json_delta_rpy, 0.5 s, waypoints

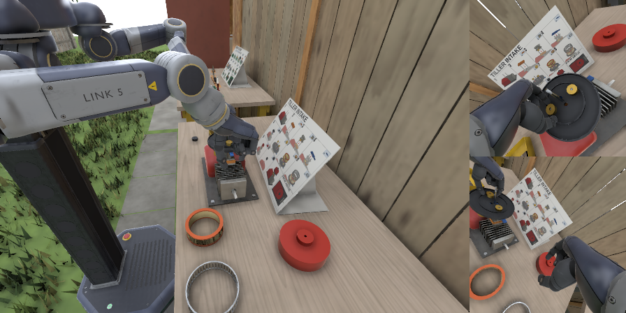R 463 -289 321, 0 0 -100, 90 43 0, 22, tips 14 21 125, 16 73 125, 7 43 74, -10 41 66, -22 39 60. L 500 46 222, 0 0 -100, -98 19 0, 16, tips 15 -25 124, 15 -70 126, 6 -44 65, -10 -41 57, -22 -41 52. Base. Camera 380 -688 606, 18 81 -56, 98 -20 1

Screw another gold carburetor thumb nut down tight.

{"right": {"position": {"x": 0.8, "y": -1.5, "z": -0.6}, "rotation": {"roll": 0.1, "pitch": 0.0, "yaw": 0.0}, "thumb": {"thumb_x": -0.6, "thumb_y": -0.4, "thumb_z": 0.0}, "index": {"index_x": 0.0, "index_y": 0.1, "index_z": 0.0}, "middle": {"middle_x": 0.0, "middle_y": 0.0, "middle_z": 0.2}, "ring": {"ring_x": 0.0, "ring_y": 0.0, "ring_z": 0.1}, "little": {"little_x": 0.1, "little_y": 0.0, "little_z": 0.1}}, "left": {"position": {"x": 1.6, "y": -2.4, "z": 0.0}, "rotation": {"roll": 0.1, "pitch": -0.5, "yaw": 61.2}, "grip": 0.09, "thumb": {"thumb_x": -0.1, "thumb_y": -5.5, "thumb_z": 0.0}, "index": {"index_x": 0.1, "index_y": 4.8, "index_z": -0.6}, "middle": {"middle_x": 0.0, "middle_y": 0.2, "middle_z": 9.5}, "ring": {"ring_x": 0.1, "ring_y": 0.6, "ring_z": 9.0}, "little": {"little_x": 1.2, "little_y": 2.3, "little_z": 7.5}}, "base": {"forward": -0.4, "left": -0.4, "turn_left": 0.0}}
